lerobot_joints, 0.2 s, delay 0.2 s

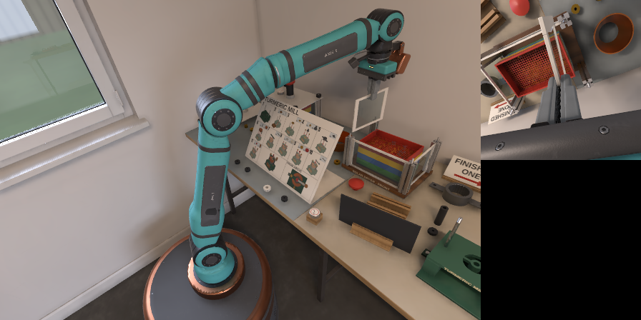R joints 13 12 70 0 98 -8, 747 -163 309, 0 0 -100, 9 100 0, 3. Base. Camera -32 -697 754, 33 73 -60, 85 -51 -15
{"j1.pos": 13.3, "j2.pos": 11.7, "j3.pos": 70.0, "j4.pos": -0.3, "j5.pos": 98.0, "j6.pos": -7.9, "grip.pos": 3, "forward.pos": 0.0, "left.pos": 0.0, "turn_left.pos": 0.0}

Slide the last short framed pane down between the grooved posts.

{"j1.pos": 10.5, "j2.pos": 13.3, "j3.pos": 69.1, "j4.pos": 0.2, "j5.pos": 97.5, "j6.pos": -14.9, "grip.pos": 3, "forward.pos": -0.1, "left.pos": -0.2, "turn_left.pos": 0.0}
